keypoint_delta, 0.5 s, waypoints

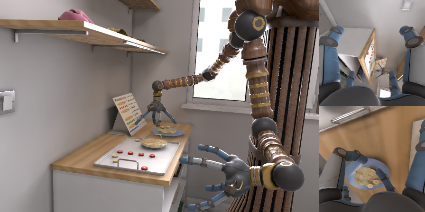R -1 428 1819, 1 100 1, -28 0 96, 41, tips 0 -30 163, 146 0 157, 0 31 163, -146 0 157. L 152 368 843, -83 25 49, -51 -68 -53, 195, tips 0 110 179, 110 0 179, 0 -110 179, -110 0 179. Base. Camera 512, 1 16 99, 100 -5 0

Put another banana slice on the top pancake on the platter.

R432500312514500502488500501t500500500i500500500m500500500r500500501 L500501500500499499500499500m500500500 B500500500
